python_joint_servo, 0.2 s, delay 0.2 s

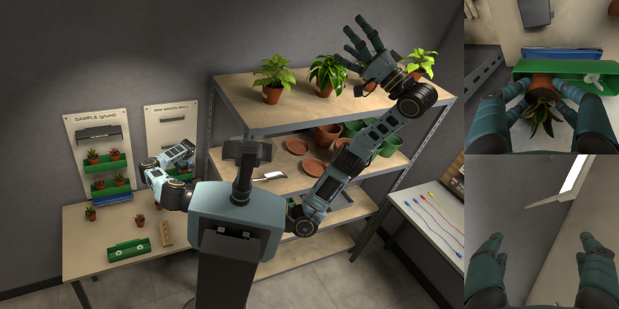R joints 157 19 -8 47 71 -91 -22, 167 -194 1157, 53 78 33, -65 13 75, 112, tips 19 -66 131, 19 66 131, -19 66 131, -19 -66 131. L joints 59 43 -71 67 -124 69 148, 601 348 162, 24 15 -96, -52 85 0, 29, tips 19 22 130, 19 -23 131, -19 -25 131, -19 26 131. Torso joints 840. Base. Camera -650 2 1421, 75 5 -66, 16 -98 11
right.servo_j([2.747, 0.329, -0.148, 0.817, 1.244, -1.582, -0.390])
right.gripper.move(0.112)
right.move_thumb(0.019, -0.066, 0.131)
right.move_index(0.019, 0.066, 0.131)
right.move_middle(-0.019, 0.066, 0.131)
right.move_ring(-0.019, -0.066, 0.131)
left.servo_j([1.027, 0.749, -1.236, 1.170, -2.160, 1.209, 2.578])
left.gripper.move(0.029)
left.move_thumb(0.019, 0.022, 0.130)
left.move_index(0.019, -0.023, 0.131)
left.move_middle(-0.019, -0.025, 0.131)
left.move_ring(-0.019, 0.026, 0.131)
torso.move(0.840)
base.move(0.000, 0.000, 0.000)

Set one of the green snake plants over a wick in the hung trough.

right.servo_j([2.746, 0.328, -0.148, 0.816, 1.244, -1.580, -0.392])
left.servo_j([1.026, 0.747, -1.237, 1.166, -2.160, 1.208, 2.576])
left.gripper.move(0.030)
left.move_thumb(0.019, 0.024, 0.131)
left.move_index(0.019, -0.024, 0.131)
left.move_middle(-0.019, -0.027, 0.131)
left.move_ring(-0.019, 0.027, 0.131)
